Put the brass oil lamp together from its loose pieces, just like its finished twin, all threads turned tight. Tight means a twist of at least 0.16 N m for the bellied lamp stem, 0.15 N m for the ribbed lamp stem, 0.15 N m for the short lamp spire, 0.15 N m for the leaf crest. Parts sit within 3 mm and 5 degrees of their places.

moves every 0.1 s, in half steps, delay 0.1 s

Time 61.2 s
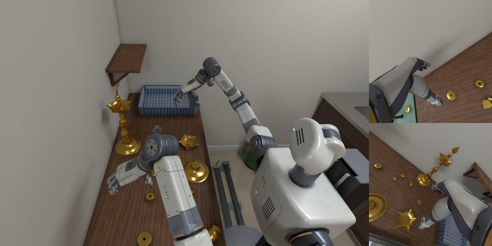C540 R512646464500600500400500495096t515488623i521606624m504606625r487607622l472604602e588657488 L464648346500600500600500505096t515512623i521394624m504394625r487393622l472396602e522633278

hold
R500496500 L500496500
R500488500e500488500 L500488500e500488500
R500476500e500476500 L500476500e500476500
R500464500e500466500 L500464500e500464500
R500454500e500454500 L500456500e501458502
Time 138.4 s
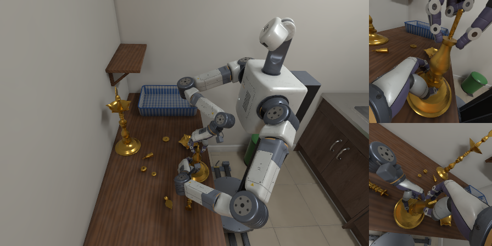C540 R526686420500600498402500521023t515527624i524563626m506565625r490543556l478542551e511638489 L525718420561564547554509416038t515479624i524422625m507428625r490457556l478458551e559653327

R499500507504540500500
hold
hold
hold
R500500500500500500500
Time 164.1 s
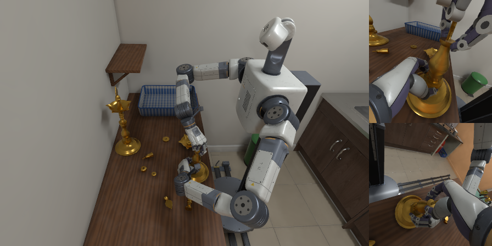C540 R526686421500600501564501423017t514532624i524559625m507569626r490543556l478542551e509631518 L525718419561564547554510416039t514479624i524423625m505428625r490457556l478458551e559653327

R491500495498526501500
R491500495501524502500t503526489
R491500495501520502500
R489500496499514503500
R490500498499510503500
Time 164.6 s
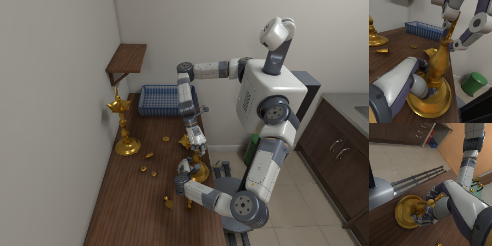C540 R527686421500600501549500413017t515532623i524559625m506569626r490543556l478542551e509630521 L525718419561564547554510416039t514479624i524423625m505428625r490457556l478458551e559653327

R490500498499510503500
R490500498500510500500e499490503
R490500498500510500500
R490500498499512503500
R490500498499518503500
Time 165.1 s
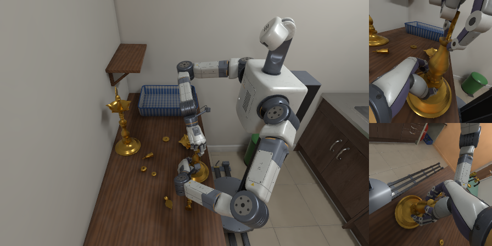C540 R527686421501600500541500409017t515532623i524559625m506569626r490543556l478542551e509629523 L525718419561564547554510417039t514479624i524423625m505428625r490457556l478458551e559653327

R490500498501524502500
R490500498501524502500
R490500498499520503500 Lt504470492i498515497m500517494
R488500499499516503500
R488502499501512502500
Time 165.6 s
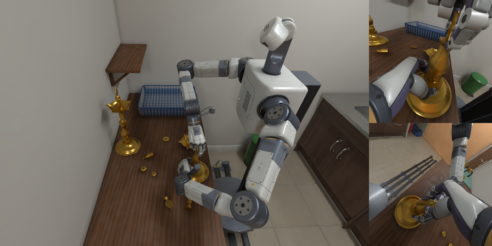C540 R527686421500600500525500403017t515532623i524559625m506569626r490543556l478542551e509628524 L525718419561564547554510417039t514479624i523423625m506428625r490457556l478458551e559653327

R488502499501510502500
R490500498501508502500
R488500499501508502500
R488500499501512502500
R489502501499520503500
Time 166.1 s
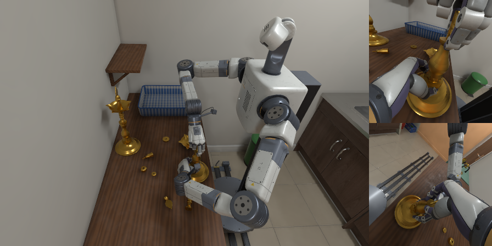C540 R527686420501600500516500401017t516532623i524559625m506568626r490543556l478542551e509628525 L524718419561564547554510417039t515479624i523422625m506428625r490457556l478458551e559653327

R489502501499524503500
R489502501501526502500e501502502
R488500499501526502500 L502502499
R488502499502524504500
R489502501502524504500t500525490
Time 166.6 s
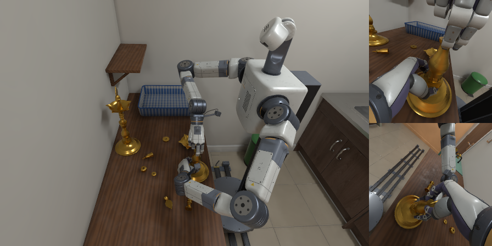C540 R527686420500600500495500400017t516532623i524559625m506568626r490543556l478542551e510630525 L524718419561564547554510416039t514479624i523422625m506428626r490457556l478458551e559653327

R489502501501526502500
R487502501501520502500
hold
R488502503
R488502503501502502500
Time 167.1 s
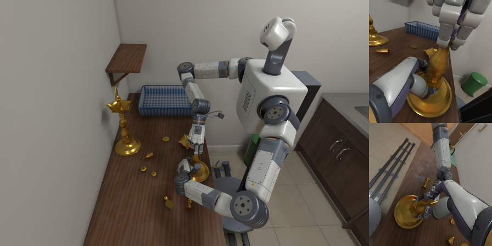C540 R527686420500600500483500401017t515532623i524559625m506568626r490543556l478542551e510632525 L525718419561564547554510417039t515478624i523422625m506428626r490457556l478458551e559653327

hold
R488502503501508502500t500521492i498492497m500485494 Lt503472492m499518493
R490502502501518502500t499518494i498494498m500487495
R489502501501536502500t499516495m499488496
R487502501503556501500t499514496i499495499m499489496
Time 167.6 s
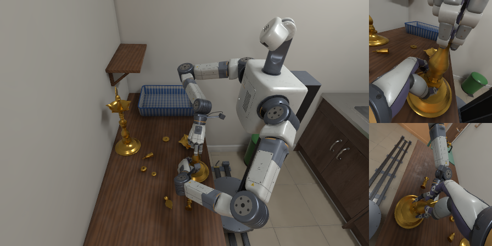C540 R527686420501600499470500404018t514531624i524559625m507569626r490543556l478542551e511635524 L525718419561564547554510417039t515479624i523422625m506428626r490457556l478458551e559653327

R488504503504576503500t499513496i499496499e503538459
R489504505502594504500t499512496e503542437
R489504505502604504500i499497499e507548417
R489504505503608501500t500511497e513552405
R490504507503604501500e518540401
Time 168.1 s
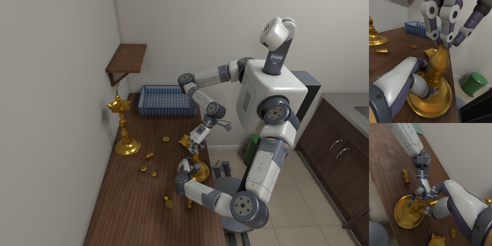C540 R526686419501600499411500455019t515531624i524559625m507569626r490543556l478542551e512646507 L525718419561564547554510417039t516479624i523422625m506428625r490457556l478458551e559653327

R493504508504598503500e506500404
R495504509504594500500m499490497e484426404
R495504509504594500500e477382405 Lt501472492i500516497
R494504511505590502500e490386412
R497502512504560503500t498512497m499491497e499432447
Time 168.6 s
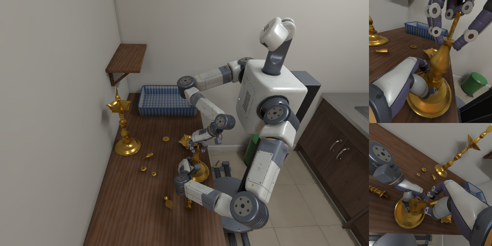C540 R526686419500600499404501529019t516530624i524559625m507568625r490543556l478542551e511635487 L525718419561564547554511417039t516479624i524422625m506428625r490457556l478458551e559653327

hold
hold
hold
R499500503500500500500
hold
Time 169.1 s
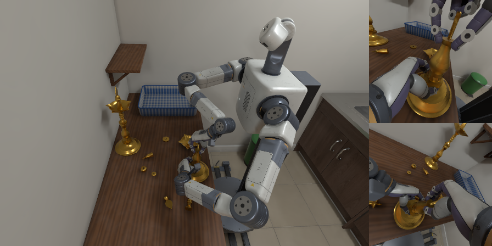C540 R525686419499600498411500545019t516529624i524559625m507567625r490543556l478542551e511627481 L525718420561564547554510417039t515479624i524422625m506428625r490457556l478458551e559653327

Rt496512496i499498499m499492497
hold
hold
R501502511504496500500t498508498i500499500m500495498
R501502513506490499500t500502500m500499500e499506507
R501502513506472499500t500499500i500501500m500502500e495512522
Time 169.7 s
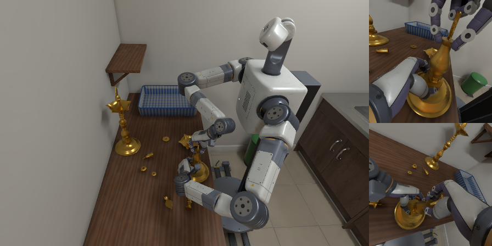C540 R525686419499600499410500544020t517529624i524560625m507567625r490543556l478542551e511627481 L525718419561564547554510417039t515479624i524422625m506428625r490457556l478458551e559653327

R501504511504452500500t499497500i500503500m500504500e494524538
R501504511502424499500t496494500i500509500m500507500r500500501l500500501e492538568
R500502509500402500500t495495499i500510499m500503500r500500503l500499504e487518590
R499500507500392500500t496496499i499510499r500499504l500499503e482478599
R499498503501388502500t499499500i499504500r500498507l501498505
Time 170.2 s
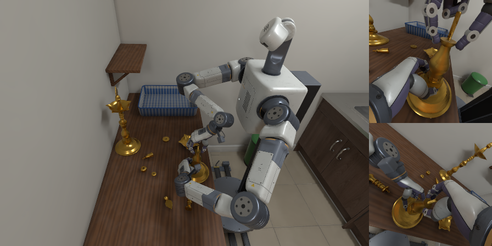C540 R525687420500600500401500486035t515521624i525570625m507573625r490542558l478541553e508630498 L525718419561564547554510417039t514480624i524423625m506428625r490457556l478458551e560653327

R500498500500386500500r500499504l500499503e490446602
R501500502500388500500i500498501r500501503l500500503
R501500502500388500500t500501500r500500502l500500502e501438581
R499500503499392498500i500499500
R498498501497412499500l501500501e504424518
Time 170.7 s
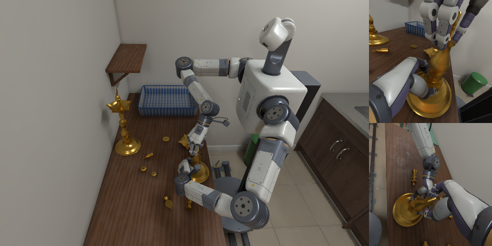C540 R526687421500600502458501409036t515521624i524573626m507572625r490541564l478540558e507614518 L525718419561564547554510417039t514480624i524423625m506428625r490457556l478458551e560653327

R498498501497434499500r500500502l501500501
R500498500498444501500r500500502
R498498501500448500500r500499501
R496500502500450500500i500498500l500499501e500484491
R497500499500450500500i500499500e495550513
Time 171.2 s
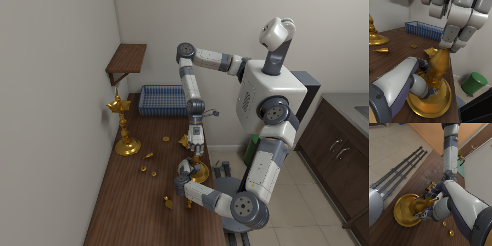C540 R526687421499600501510501401036t515521624i524572626m507572626r490541566l479540559e508600516 L525718419561564547554510417039t514480624i524423625m506428625r490457556l478458551e560653327

R501500502499450498500e495592522
R500500504499450498500e499592516
R499500503500438500500e502600499
R500502500500416500500e503592468
R501504502500396500500
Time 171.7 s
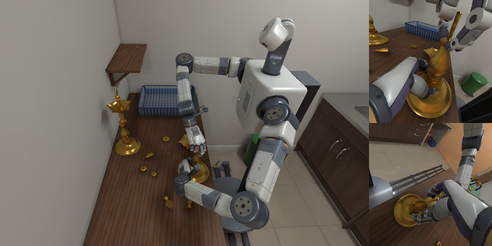C540 R525686420499600501554501416036t515521624i524572626m507573626r490540566l479539560e507619518 L525718419561564547554510417039t514480624i524423625m506429625r490457556l478458551e560653327

R498500501500390500500m499499499
R500498500500390500500e501506402
R501500502502390499500
R499500503501388502500e513510401
R498502501501390502500m501500501
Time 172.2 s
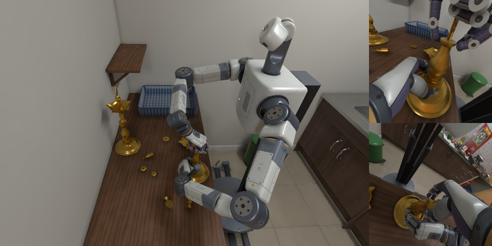C540 R526686420500600500600500506035t515521624i524572626m506572625r490540566l479539560e508629492 L525718419561564547554510417039t514480624i524423625m506429625r490457556l478458551e559653327

R498500501501410502500
R498500501503452501500 Lt503470491
hold
R499502503501498502500
hold
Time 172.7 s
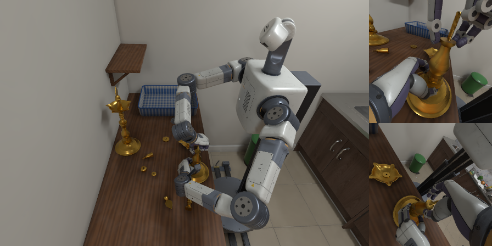C540 R525686420500600500584499554035t515521624i524572626m507572626r490540566l479539560e510629483 L525718419561564547554510417039t514480624i524423625m506429625r490457556l478458551e559653327

hold
R498500501501502502500t500505500i500494500m500494500
R498500501500504500500
R498500501500510500500i500494500m500494500
R501500502500516500500t500499500i500494500m500494500
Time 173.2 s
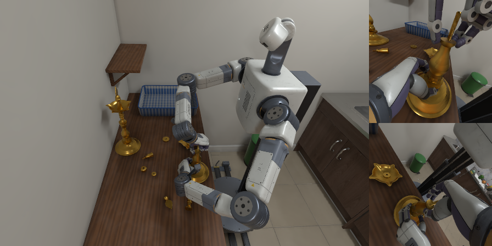C540 R525686420500600500585500553027t515525624i524566626m507567626r490540566l479539560e510629483 L525718419561564547554510417039t514480624i524423625m506429625r490457556l478458551e560653327

R501500502500530500500i500494500m500499499e494500520
R500500500498548501500i500494500
R498500501498576501500i500494500
R498500501498592501500t501503500i500498499m499496499e490514582
R498500501500578500500t501508498i499496498m499493498r500501498l500501498
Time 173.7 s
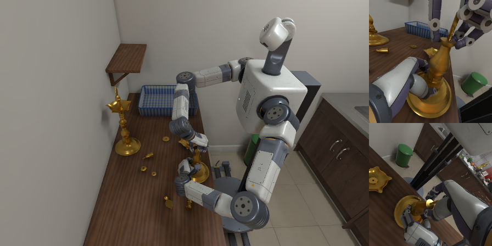C540 R526686421499600501599501511025t515524624i525560626m507568626r490540566l479539560e508631496 L525718419561564547554510417039t514480624i524423625m506429625r490457556l478458551e560653327

R496500497499554498500t501513497i498495497m499490497r500500497l501500497
R496500495497540499500t501511497i498494498r500500497l501501497
R496500495498538501500r500500497l501501497
R496500495498536501500r500500497e498494534
R496500495498536501500t500508498r500500497l500500498 Lt505470491
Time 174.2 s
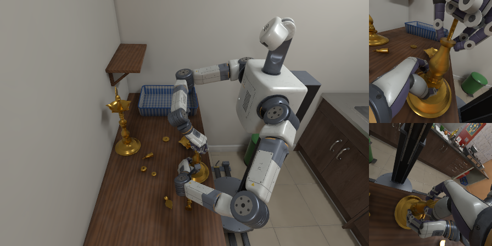C540 R526687421500600501594500466019t516529623i524559625m507568626r490540562l479540556e508632506 L525718419561564547554510417039t514480624i524423625m506429625r490457556l478458551e559653327

R494500496498536501500r500500497l500500498
R494500496498538501500l500500498
R492500497499538503500r500501497l500501498
R498500501500490500500 L500500500500500500500
hold
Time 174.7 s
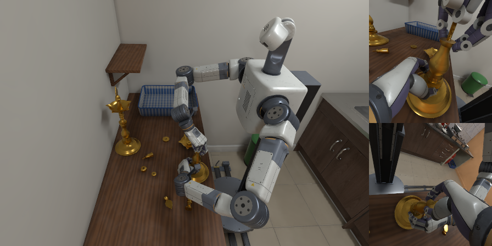C540 R526686421500600500580500440019t516530623i524559625m506568626r491541558l479541553e508632512 L525718419561564547554510417039t514480624i524423625m506428625r490457556l478458551e559653327

Rt500507498r499501499l500501499
Rt499508498
Rt498508498r499501499l500501499 L498500501
R496502500500502500500t499513497i499493498m500489496r500501499
R493502499500512500500t500522492i498488495m500484493r500501500
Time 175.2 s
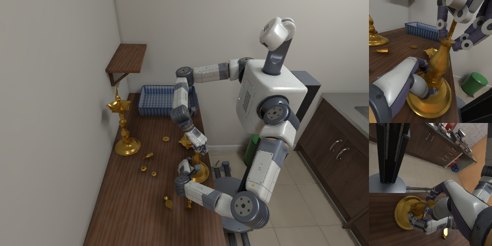C540 R527686421500600500586500449019t516529623i523559625m506567626r490542557l478542551e508633511 L525718419560564548554511417039t515480624i524423625m506429625r490457556l478458551e560653327

R492500497501520502500t500524491i498487495m499483493r500501500
R492500497501522502500t500525491i497486495m499481493
R492500497498524501500m499481492e500490518
R492500497498524501500
R492500497499524503500i498488495
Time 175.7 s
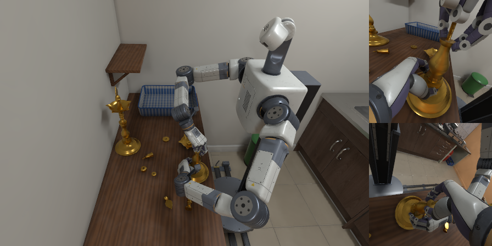C540 R527686421501600500576499435017t515530623i523557625m507567626r490543556l478542551e508631515 L524718419560564548554511417039t514480624i524423625m506429625r490457556l478458551e559653327

R492502497501518502500
R492502497501512502500
R493500499500508500500
R491500500498508501500t503525490m498480492r500501499
R491500500499508503500
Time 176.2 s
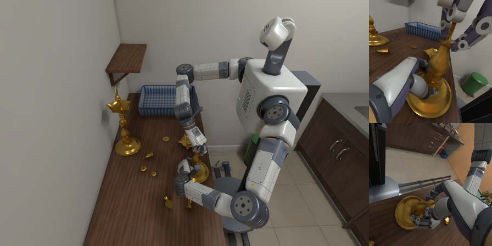C540 R527686421501600501567500426017t514530623i524556625m508567626r490543556l478542551e508631517 L524718419560564548554511417039t514480624i524423625m506429625r490457556l478458551e559653327

R491500500499512503500
R492500497501516502500 Li498515496m499516494
R492500497501522502500
R490500498501524502500t504525490
R491500500499526503500
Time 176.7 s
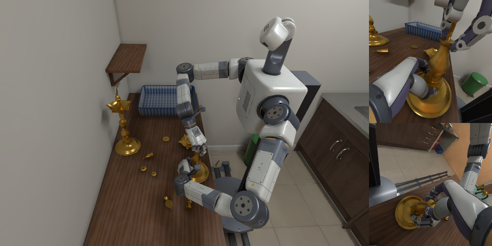C540 R527687421501600501557500418017t514530623i524556625m508567626r490543556l478542551e509630520 L524718419560564548554511417039t514480624i523423625m506428625r490457556l478458551e559653327

R491502500499526503500
R491502500501524502500e499484512
R491500500501524502500
R489500501501524502500
R489502501498518501500t504525491m497479491
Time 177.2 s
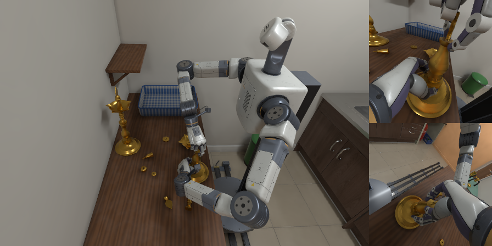C540 R527686420501600501538500407017t515531623i524557625m508567626r490543556l478542551e509627523 L524718419560564548554511417039t514479624i523422625m506428625r490457556l478458551e559653327

R490502502499512503500
R490502502501510502500
R490502502501508502500
R490502502501508502500
R490502502501510502500
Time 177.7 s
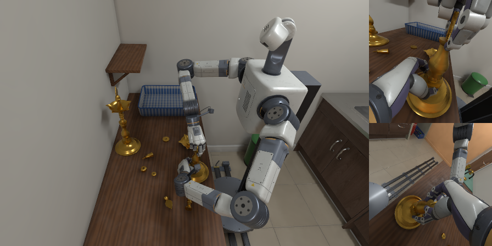C540 R527686420501600500529500404016t516531623i524557625m505567626r490543556l478542551e509627524 L524718419560564548554511417039t515479624i523422625m506428625r490457556l478458551e559653327

R490502502501510502500
R490502502501508502500
R490502502501508502500
R491502504501508502500
R491502504501510502500
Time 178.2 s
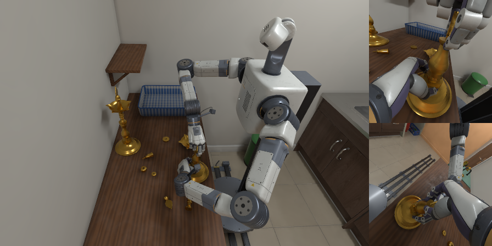C540 R527686420501600500522500402016t517531623i524557625m505566626r490543556l478542551e509627524 L524718419560564548554511417039t515479624i523422625m506428625r490457556l478458551e559653327

R491502504501512502500t501524491m500480491
R490502502501516502500e500496504
R491504504503522501500e499492503
R491504504503524501500e500498504
R491502504501526502500
